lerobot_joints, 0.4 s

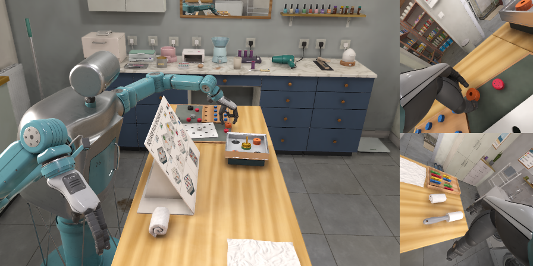R joints 146 85 -85 96 -106 104 -148, 465 -553 1072, 0 0 -100, 87 -50 0, 96, tips 15 -12 123, 21 106 124, 4 106 125. L joints 109 84 -87 95 71 -63 35, 565 539 866, 0 0 -100, -94 -35 0, 25, tips 15 -19 124, 15 -75 125, 6 -43 74. Torso joints 139. Base. Camera 836 -1047 1588, -23 87 -44, 97 26 1
{"right_j1.pos": 146.2, "right_j2.pos": 84.5, "right_j3.pos": -84.6, "right_j4.pos": 95.6, "right_j5.pos": -106.1, "right_j6.pos": 104.1, "right_j7.pos": -147.9, "right_grip.pos": 100, "right_thumb_x.pos": 15.0, "right_thumb_y.pos": -12.0, "right_thumb_z.pos": 123.1, "right_index_x.pos": 21.2, "right_index_y.pos": 105.6, "right_index_z.pos": 124.3, "right_middle_x.pos": 4.0, "right_middle_y.pos": 106.3, "right_middle_z.pos": 125.3, "left_j1.pos": 109.1, "left_j2.pos": 84.4, "left_j3.pos": -87.1, "left_j4.pos": 94.5, "left_j5.pos": 70.6, "left_j6.pos": -63.3, "left_j7.pos": 34.7, "left_grip.pos": 26, "left_thumb_x.pos": 14.6, "left_thumb_y.pos": -18.8, "left_thumb_z.pos": 124.2, "left_index_x.pos": 14.9, "left_index_y.pos": -75.0, "left_index_z.pos": 125.5, "left_middle_x.pos": 6.4, "left_middle_y.pos": -43.3, "left_middle_z.pos": 74.1, "t1.pos": 139.2, "forward.pos": 0.0, "left.pos": 0.0, "turn_left.pos": 0.0}

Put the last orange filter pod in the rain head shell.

{"right_j1.pos": 146.2, "right_j2.pos": 84.5, "right_j3.pos": -84.6, "right_j4.pos": 95.6, "right_j5.pos": -106.1, "right_j6.pos": 104.1, "right_j7.pos": -147.9, "right_grip.pos": 100, "right_thumb_x.pos": 15.0, "right_thumb_y.pos": -12.0, "right_thumb_z.pos": 123.1, "right_index_x.pos": 21.2, "right_index_y.pos": 105.6, "right_index_z.pos": 124.3, "right_middle_x.pos": 4.0, "right_middle_y.pos": 106.3, "right_middle_z.pos": 125.3, "left_j1.pos": 108.1, "left_j2.pos": 84.5, "left_j3.pos": -87.5, "left_j4.pos": 94.7, "left_j5.pos": 70.1, "left_j6.pos": -61.9, "left_j7.pos": 35.2, "left_grip.pos": 18, "left_thumb_x.pos": 14.6, "left_thumb_y.pos": -23.8, "left_thumb_z.pos": 124.2, "left_index_x.pos": 14.9, "left_index_y.pos": -68.6, "left_index_z.pos": 125.5, "left_middle_x.pos": 6.4, "left_middle_y.pos": -43.3, "left_middle_z.pos": 73.7, "t1.pos": 139.2, "forward.pos": 0.0, "left.pos": 0.0, "turn_left.pos": 0.0}
